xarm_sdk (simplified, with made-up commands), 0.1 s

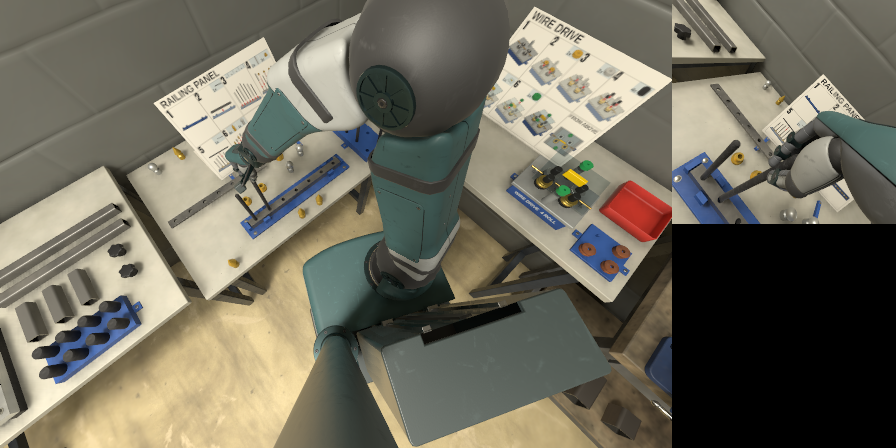R 412 281 231, 0 0 -100, 80 59 0, 2, tips 16 37 124, 24 53 125, 6 54 125. Base. Camera -6 158 814, 35 -10 -93, -28 -96 0
arm.set_servo_cartesian([412.4, 281.4, 231.5, -179.9, -0.2, 126.4])
arm.set_gripper_position(18)
arm.move_thumb(15.7, 36.7, 124.0)
arm.move_index(24.2, 53.5, 125.4)
arm.move_middle(6.1, 54.0, 125.3)
base.move(0.0, 0.0, 0.0)

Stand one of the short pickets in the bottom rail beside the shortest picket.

arm.set_servo_cartesian([412.1, 280.6, 227.4, -179.9, -0.1, 126.4])
arm.set_gripper_position(0)
arm.move_thumb(16.5, 48.2, 120.2)
arm.move_index(22.8, 47.6, 122.7)
arm.move_middle(5.8, 48.4, 122.8)
base.move(-0.1, 0.0, 0.0)
